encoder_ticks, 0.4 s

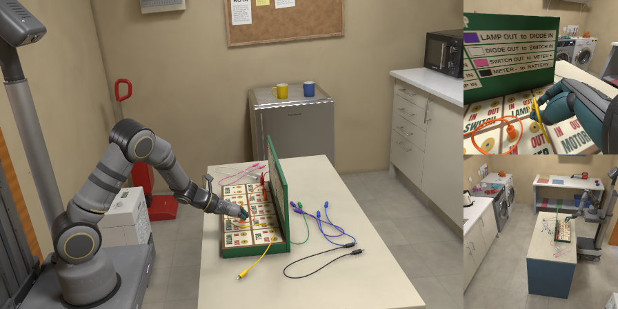R joints -26 36 26 116 67 -49 16, 461 317 90, 44 55 -71, 77 -64 -2, 3, tips 12 28 105, 14 48 106, 6 38 53. Torso joints 543. Base. Camera 461 -809 756, -2 93 -37, 100 -2 -9
1747,2455,2340,3371,2816,1492,2234,3,12,28,105,14,48,106,6,38,53,543,0,0,2048

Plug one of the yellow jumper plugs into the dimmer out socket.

1717,2498,2332,3362,2786,1440,2266,0,13,36,103,14,40,103,6,38,53,543,0,0,2048
